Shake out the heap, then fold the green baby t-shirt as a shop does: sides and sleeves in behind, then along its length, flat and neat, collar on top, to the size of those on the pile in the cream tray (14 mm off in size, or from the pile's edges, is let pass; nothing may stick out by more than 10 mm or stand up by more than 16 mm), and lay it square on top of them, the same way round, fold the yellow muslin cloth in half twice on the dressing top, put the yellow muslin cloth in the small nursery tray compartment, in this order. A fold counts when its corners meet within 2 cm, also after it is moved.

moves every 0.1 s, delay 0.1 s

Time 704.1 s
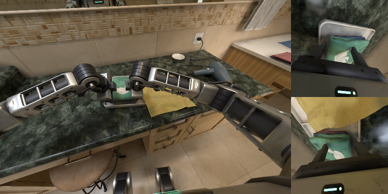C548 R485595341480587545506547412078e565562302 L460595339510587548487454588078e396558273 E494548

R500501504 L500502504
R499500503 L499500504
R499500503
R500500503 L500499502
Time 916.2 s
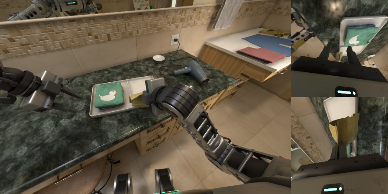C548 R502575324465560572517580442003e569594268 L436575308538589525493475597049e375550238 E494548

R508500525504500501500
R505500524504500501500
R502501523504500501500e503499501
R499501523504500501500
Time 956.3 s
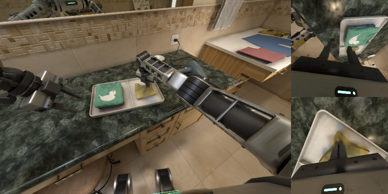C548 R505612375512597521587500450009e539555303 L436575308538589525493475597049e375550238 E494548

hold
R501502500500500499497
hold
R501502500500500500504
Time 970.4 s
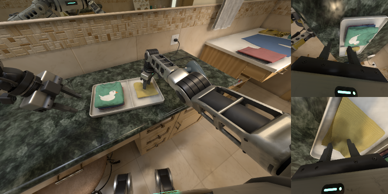C548 R502612375488599507450500413047e536552304 L436575308538589525493475597049e375550238 E494548

hold
hold
R501501501
R501500501
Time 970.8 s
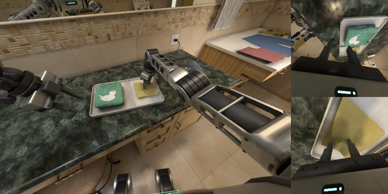C548 R503612375488599507450500413047e536551304 L436575308538589525493475597049e375550238 E494548

hold
R501500501
R501499501
R500497501
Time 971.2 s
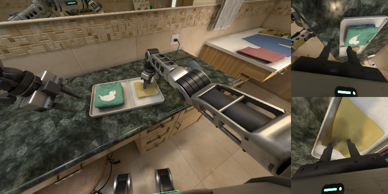C548 R503612375488599507450500413047e536550304 L436575308538589525493475597049e375550238 E494548

R500494501
R500490501
R501488501
R501487501
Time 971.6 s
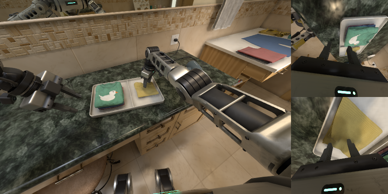C548 R503608376488599507450500413047e537550305 L436575308538589525493475597049e375550238 E494548

R500487500
R500489500
R500491501
R500495501
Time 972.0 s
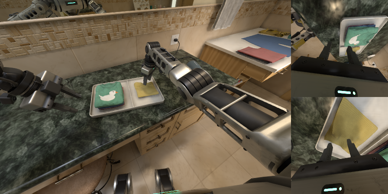C548 R503603376488599507450500413047e537549305 L436575308538589525493475597049e375550238 E494548

hold
hold
R499502497499500500510
R497503495499500500523
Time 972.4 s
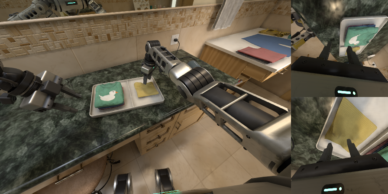C548 R503603375488599507450500413057e537549305 L436575308538589525493475597049e375550238 E494548

R496504493500500500500
R496504493501500500513
R496505492500500500500
R496505492500500500505
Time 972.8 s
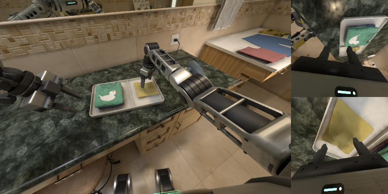C548 R501605372488599507450500413083e539555304 L436575308538589525493475597049e375550238 E494548

R496506494
R498506496
R498506498
R499506499
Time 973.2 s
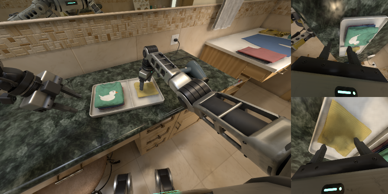C548 R500607371488599507450500413088e539558302 L436575308538589525493475597049e375550238 E494548

R500507500
R500507500
R500506500
R500505500
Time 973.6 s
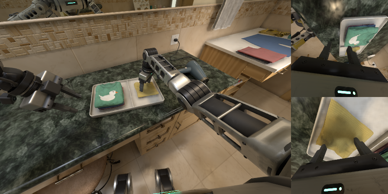C548 R500610370488599507450500413088e539559302 L436575308538589525493475597049e375550238 E494548

R500504500
R500503500
R500503501
hold
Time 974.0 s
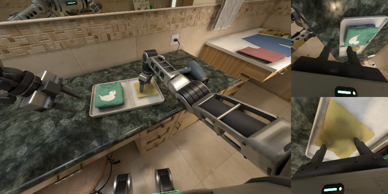C548 R500612371488599507450500413088e538559302 L436575308538589525493475597049e375550238 E494548

R501501501
hold
R501501500
hold
R500501500
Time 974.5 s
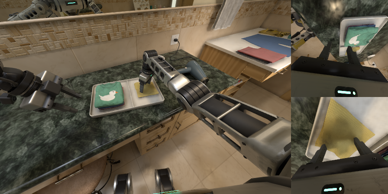C548 R500612371488599507450500413088e539559302 L436575308538589525493475597049e375550238 E494548

R500501501499500500505
R501501501
R501501501500500500507
R501501502
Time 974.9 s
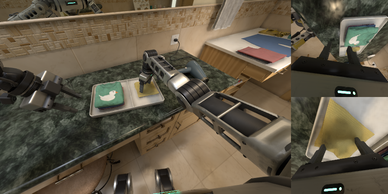C548 R500612371488599507450500413097e538558302 L436575308538589525493475597049e375550238 E494548

R501501502500500500503
R501501502
R501501502500500500503
hold
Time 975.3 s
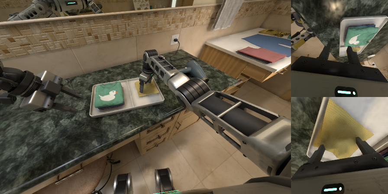C548 R501612372488599507450500413102e538557303 L436575308538589525493475597049e375550238 E494548

R501501501
hold
hold
hold
R500501499500500500497
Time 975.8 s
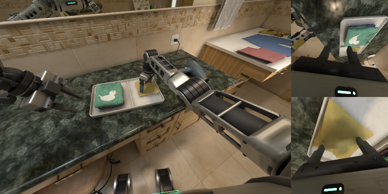C548 R501612372488599507450500413102e538556303 L436575308538589525493475597049e375550238 E494548

R499501499500500500493
R499501498
R499501497499500500497
R499501497
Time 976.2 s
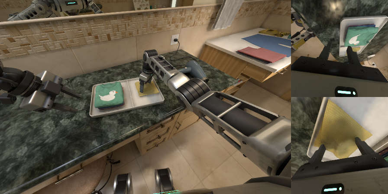C548 R501612372489599507450500413093e538557302 L436575308538589525493475597049e375550238 E494548

R498501497500500501497
R498501497
R498501497500500500497
R498501497
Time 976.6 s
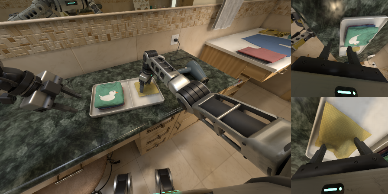C548 R500612370488599507450501413087e539559302 L436575308538589525493475597049e375550238 E494548

R498501497499500500500
R499501498
R499501498
hold
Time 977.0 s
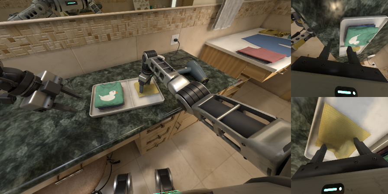C548 R499612370488599507450500413087e539560301 L436575308538589525493475597049e375550238 E494548

R500501499500500500500
hold
R500502500501500500500
hold
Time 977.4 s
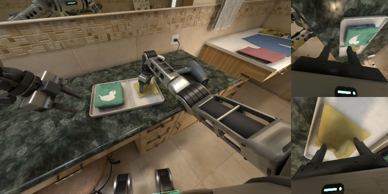C548 R499612369488599508450501413087e539561301 L436575308538589525493475597049e375550238 E494548

hold
hold
hold
R500502500500500499503
hold
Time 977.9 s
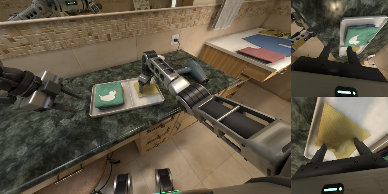C548 R499612369489599508450501413090e539561301 L436575308538589525493475597049e375550238 E494548

hold
hold
R500502500500500500505
R500502501
R500502501501500500503
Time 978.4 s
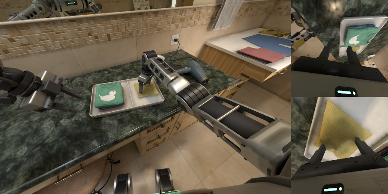C548 R500612369489599508450501413095e539560301 L436575308538589525493475597049e375550238 E494548

hold
R500502500500500500504
R500502501
hold
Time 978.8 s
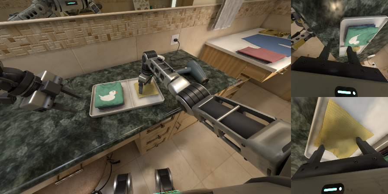C548 R500612370489599508450501413101e539560301 L436575308538589525493475597049e375550238 E494548

hold
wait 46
R500502501501500500503
hold
R500502501500500500503
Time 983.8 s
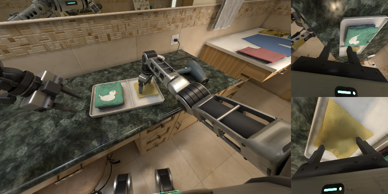C548 R500612370489599508450501413104e539560301 L436575308538589525493475597049e375550238 E494548

hold
hold
hold
R500502500501500500504
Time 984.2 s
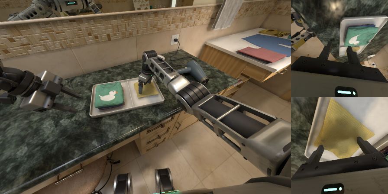C548 R500612370489599508450501413107e539560302 L436575308538589525493475597049e375550238 E494548

hold
hold
R500502501
hold
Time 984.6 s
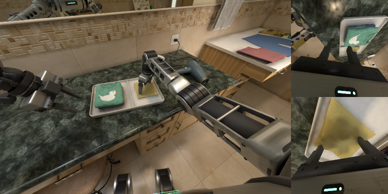C548 R500612370488599508450501413110e539560301 L436575308538589525493475597049e375550238 E494548

hold
R500501500
R500500500
R500498501
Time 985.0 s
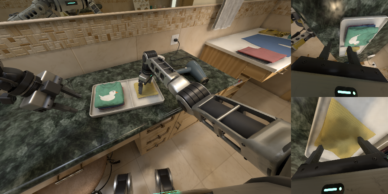C548 R500612370488599508450501413110e539560301 L436575308538589525493475597049e375550238 E494548

R500497501
R500494500
R500492500
R500490500
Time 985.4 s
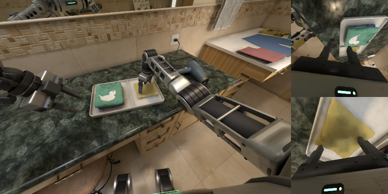C548 R500610370489599508450502413110e539560301 L436575308538589525493475597049e375550238 E494548

R499489501
R500488500499500500500
R500488500
R500490500
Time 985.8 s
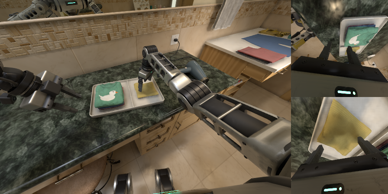C548 R500605370489599508450501413110e539558302 L436575308538589525493475597049e375550238 E494548

R499492500
R500496500
hold
hold
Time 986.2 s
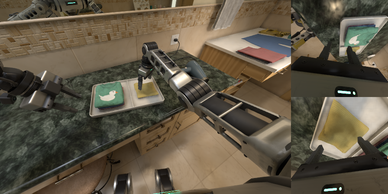C548 R500603370489599508450501413110e539558303 L436575308538589525493475597049e375550238 E494548

R499501502501504500500
R499501503501509500496
R498500504502512501500
R497500505502513501500
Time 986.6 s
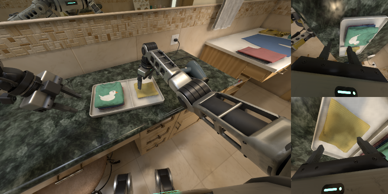C548 R499603371489599510441502419106e539558302 L436575308538589525493475597049e375550238 E494548

R497501506502515501497
R497500507503517501494
R497500507503518502500
R497501507503518503500
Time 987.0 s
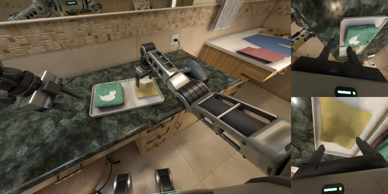C548 R498603374490598517423503436100e537558302 L436575308538589525493475597049e375550238 E494548

R497501508503517502500
R497501507503517502495
R496500507504516503500
R497501506503514503500
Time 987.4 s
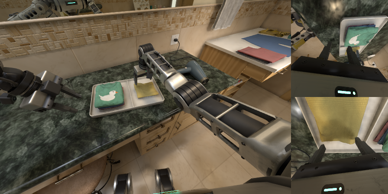C548 R497603377492597523409503458095e536559301 L436575308538589525493475597049e375550238 E494548

R498500505503512502500
R498500504502511502500
R498501503502508501500
R499501503501504501497
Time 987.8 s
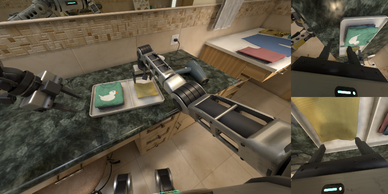C548 R496604379493596528404501473095e534559301 L436575308538589525493475597049e375550238 E494548

R500503501500502500497
R500505501
R500507501
R500508501
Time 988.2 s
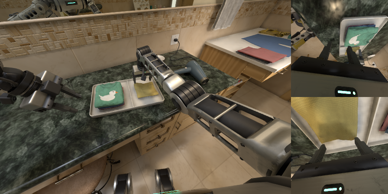C548 R496606379494596528403501475092e534558301 L436575308538589525493475597049e375550238 E494548

R500509500
R500509500
R500508500
R500507500501500499500
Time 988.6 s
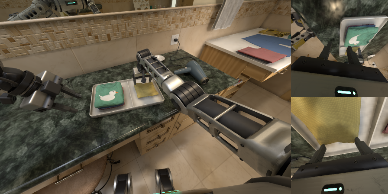C548 R496609379494596528403501475092e533558300 L436575308538589525493475597049e375550238 E494548

R500505500
R500504500500500500500
R500504500
R500503500
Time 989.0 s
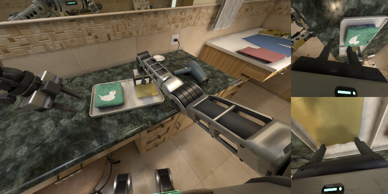C548 R496611380494596528403502475092e533559300 L436575308538589525493475597049e375550238 E494548

R500502500
R500503500
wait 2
R500502499500500500503
hold
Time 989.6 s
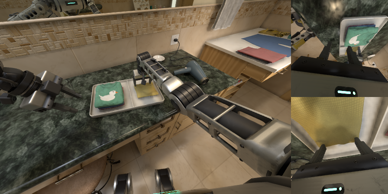C548 R495612380494596529403501474092e533559300 L436575308538589525493475597049e375550238 E494548

R500502500
R499502500
R499502499500500499504
R499502499
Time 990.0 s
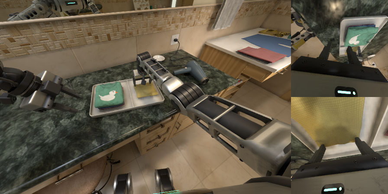C548 R495612380494596529403501474099e533559300 L436575308538589525493475597049e375550238 E494548

R499502499500500499503
R499502499
R499503499
R499503499
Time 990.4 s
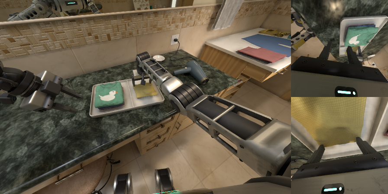C548 R495611379494596529403502474102e532559300 L436575308538589525493475597049e375550238 E494548

R499503499499500500504
R499503499
R499502499500500499500
hold
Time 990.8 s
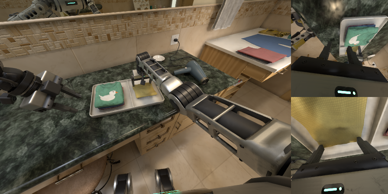C548 R494612379493596529403501474106e532559300 L436575308538589525493475597049e375550238 E494548

hold
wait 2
R500500499
R500499499
R500498500
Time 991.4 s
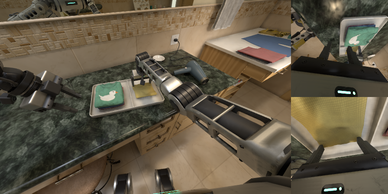C548 R494611379494596529403502474106e532559300 L436575308538589525493475597049e375550238 E494548

R501496501
R501495500500500500503
R501494500
R501494500
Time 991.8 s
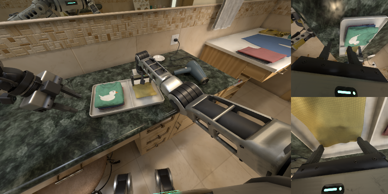C548 R494610379494596529403502474109e533559300 L436575308538589525493475597049e375550238 E494548

R502492500499500500500
R504491500
R504490500498500500500
R504489500
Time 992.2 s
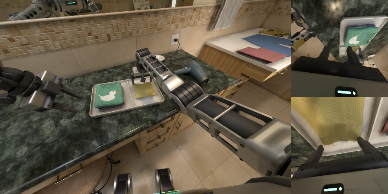C548 R496606379494596528403502474109e533558301 L436575308538589525493475597049e375550238 E494548

R505489500498500500500
R506490499
R505491499498500499500
R504492500
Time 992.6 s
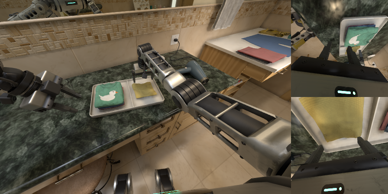C548 R498602379494597525403501474109e534556302 L436575308538589525493475597049e375550238 E494548

R503493500499500500500
R503494500
hold
hold
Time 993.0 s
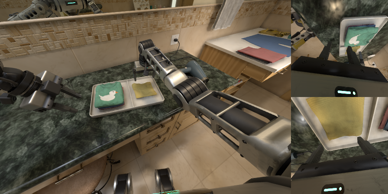C548 R499599379495597524403501474109e535556302 L436575308538589525493475597049e375550238 E494548

hold
R502500500500496499500
R504500500500492497500
R505500500501490496500
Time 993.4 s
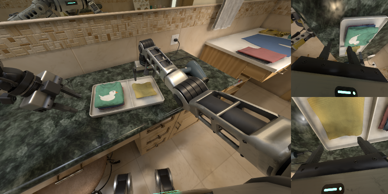C548 R499599379495597524404502471109e536556302 L436575308538589525493475597049e375550238 E494548

R505499501501489496500
R506499501501488496500
R507499501501487495500
R507500500500485495500
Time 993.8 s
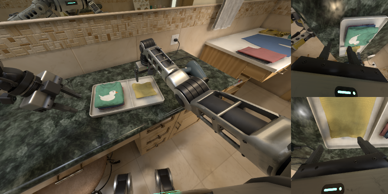C548 R502598379497597525411508455109e537556303 L436575308538589525493475597049e375550238 E494548

R507499500500484494500
R508498501501484494500
R509499501501484494497
R509500500500483494500
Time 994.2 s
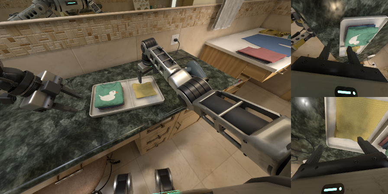C548 R505598379499597525425516436109e540557303 L436575308538589525493475597049e375550238 E494548

R508499500500482494500
R509499501500482493500
R509499500500482493500
R509499500500482493500
